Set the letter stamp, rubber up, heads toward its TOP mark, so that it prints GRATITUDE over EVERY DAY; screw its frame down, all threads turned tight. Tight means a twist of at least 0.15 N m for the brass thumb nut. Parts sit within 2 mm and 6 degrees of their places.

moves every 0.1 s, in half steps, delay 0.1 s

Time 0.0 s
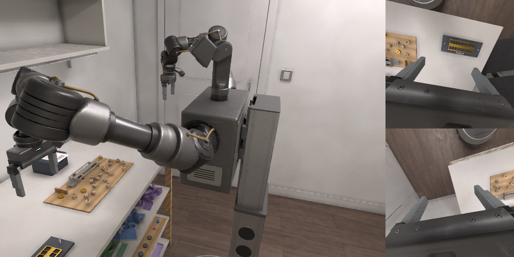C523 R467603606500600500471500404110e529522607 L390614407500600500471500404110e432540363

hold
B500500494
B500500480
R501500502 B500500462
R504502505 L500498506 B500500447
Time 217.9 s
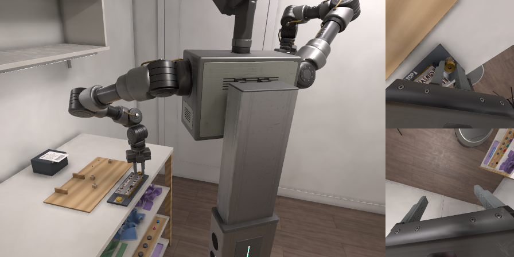C523 R617563594500600500405500470110e653481543 L439678521500600500593500537024e393579492

L500498500501600502500e500488513
L500498500501618502500
L500498500500622500500
L500498500500620500500
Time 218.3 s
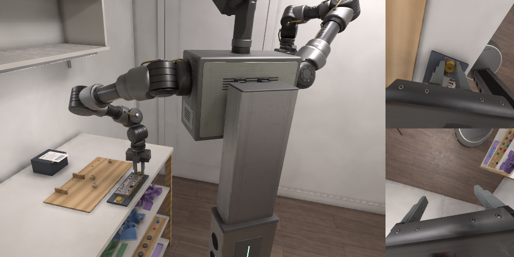C523 R617563594500600500405500470110e652481543 L439678521500600500596500472024e393577494

L500498500500614500500
L500498500500574500500
hold
hold
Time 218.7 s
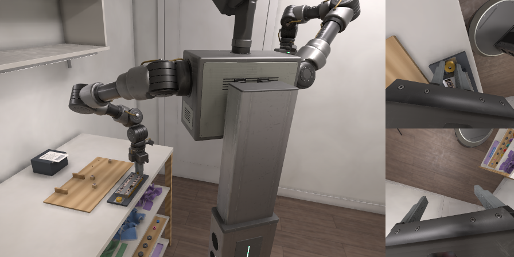C523 R617563594500600500405500470110e652481543 L439678521500600500560500420024e393576495

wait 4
L500496500
hold
hold
L500496500500484500514e501494504
L500496500500464500506
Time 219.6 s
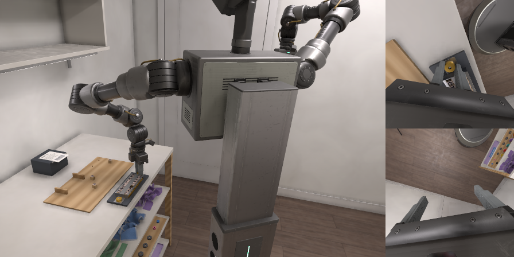C523 R617562594500600500405500470110e652481543 L439678521500600500562500422024e393576495

L500496500500430500500
L502498499500400500500
L502500499500384500500
L499502498500380500500
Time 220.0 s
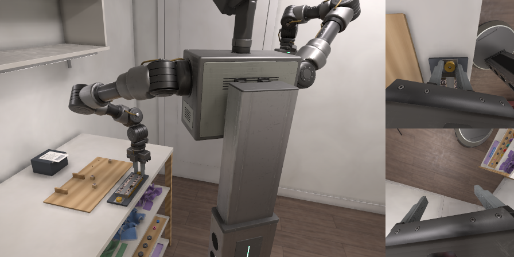C523 R617563594500600500405500470110e653481543 L439678521500600500596500472030e393577494

L499500498500380500500e500508494
L500500500500390500485
L501500502500440500500
L500500500500502500500
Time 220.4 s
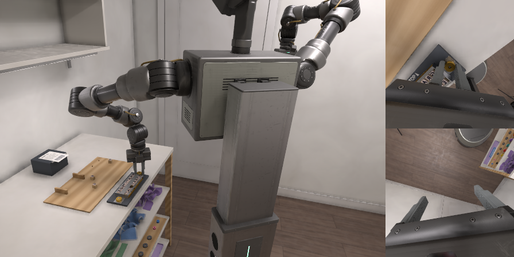C523 R617563594500600500405500470110e652481543 L439678521500600500592500539024e393579492

L500500500500564500500
L500500500500600500500
L500500500500618500500
L500500500500622500500e502486514
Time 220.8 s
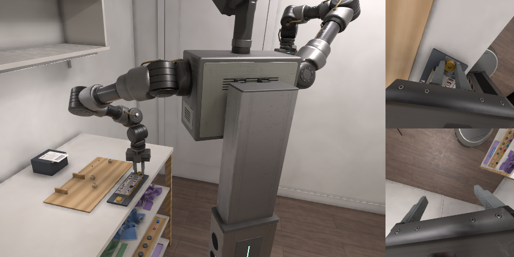C523 R617563594500600500405500470110e652481543 L438678521500600500598500481024e393577493

L500500500500620500500
L500500500500610500515
L501500502500558500505
L501500502500496500500
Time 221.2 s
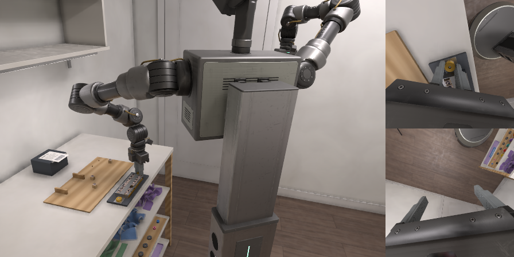C523 R617563594500600500405500470110e652481543 L439678521500600500565500424031e393575495

L500500500500436500500
L499500498500400500500
L499498498500384500500e501508492
L499500498500380500500
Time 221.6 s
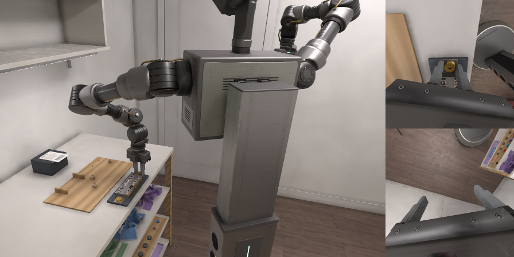C523 R617563594500600500405500470110e652481543 L439678521500600500596500471029e393577494

L500500500500378500500
L500500500500388500486
L500500500500440500500
L500500500498506501500
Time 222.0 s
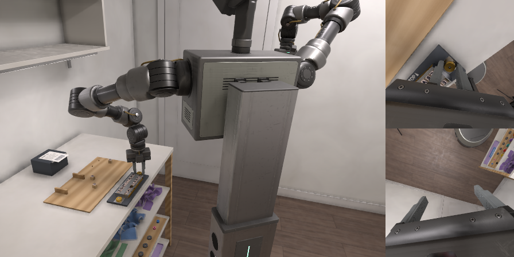C523 R617563594500600500405500470110e653481543 L438678521500600500592500539024e393579492

L502500499498564501500e500490513
L502500499500600500500
L502500499500616500500
L502500499500620500500
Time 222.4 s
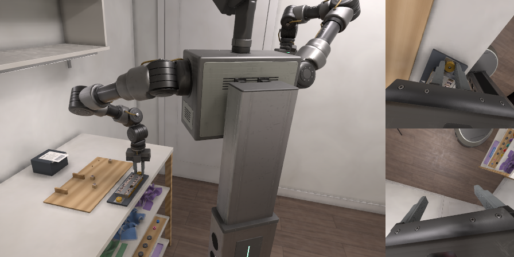C523 R617563594500600500405500470110e653481543 L439678521500600500598500481023e393577494

L500500497500620500500
L499500498500610500515e500486513
L499500498500558500506
L499500498500496500500
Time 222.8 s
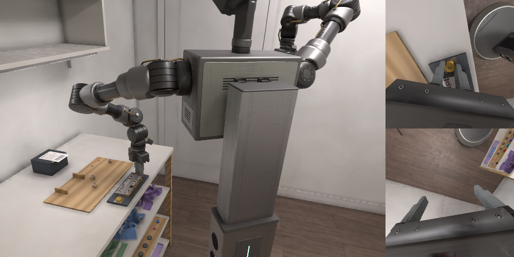C523 R617563594500600500405500470110e653481543 L439678521500600500564500423026e393575496

L500500500500436500500
L500500500500400500500
L500500500500384500500
L500500500500380500500
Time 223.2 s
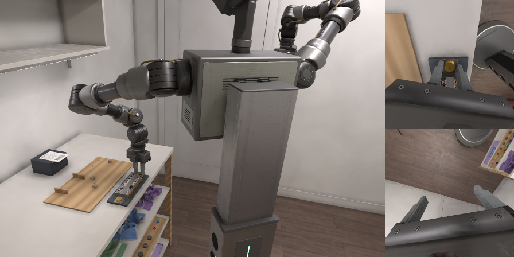C523 R617562594500600500405500470110e652481543 L439678521500600500596500471029e393577494

L500500500500378500500e500508494
L500500500500388500486
L500500500500442500500
L500500500500506500500
